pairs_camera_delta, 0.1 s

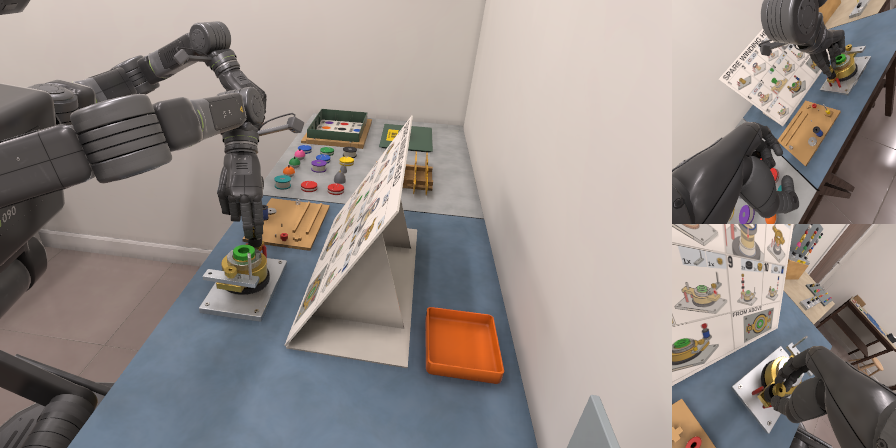R -154 8 860, -4 87 50, 14 50 -85, 13, tips 16 32 125, 24 62 126, 7 60 125, -10 43 56, -22 41 51. L -214 -215 1082, -3 86 50, -82 -31 49, 18, tips 16 -23 107, 17 -70 108, 6 -44 74, -10 -40 66, -22 -39 59. Base. Camera 533, 3 -87 -50

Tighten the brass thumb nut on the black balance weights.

R: position x=+0 y=+0 z=-1 rotation rx=-0.1 ry=+0.1 rz=+0.2 grip=+2 thumb thumb_x=+0 thumb_y=-1 thumb_z=+0 index index_x=+0 index_y=+2 index_z=+0 middle middle_x=+0 middle_y=+2 middle_z=+0 ring ring_x=+0 ring_y=+0 ring_z=+0 little little_x=+1 little_y=-1 little_z=+0 | L: position x=+0 y=+0 z=+0 grip=+1 thumb thumb_x=+0 thumb_y=+0 thumb_z=+0 index index_x=+0 index_y=+0 index_z=+0 middle middle_x=+0 middle_y=+0 middle_z=+0 ring ring_x=+0 ring_y=+0 ring_z=+0 little little_x=+0 little_y=+0 little_z=+0 | base forward=+0 left=+0 turn_left=+0.0
